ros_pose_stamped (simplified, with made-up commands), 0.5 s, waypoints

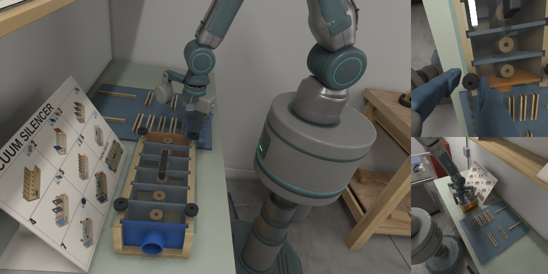R 422 129 127, 0 0 -100, 96 -29 0, 38. Base. Camera 353 820 621, 2 -81 -58, -98 -12 14
pose: {position: {x: 0.4221, y: 0.1290, z: 0.1274}, orientation: {x: 0.804, y: 0.595, z: 0.000, w: 0.001}}
gripper: {position: 0.0378}
base: {forward: 0.0000, left: 0.0000, turn_left: 0.000}

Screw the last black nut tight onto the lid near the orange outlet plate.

pose: {position: {x: 0.4160, y: 0.1483, z: 0.1269}, orientation: {x: 0.327, y: 0.945, z: 0.002, w: 0.005}}
base: {forward: 0.0001, left: 0.0001, turn_left: 0.000}
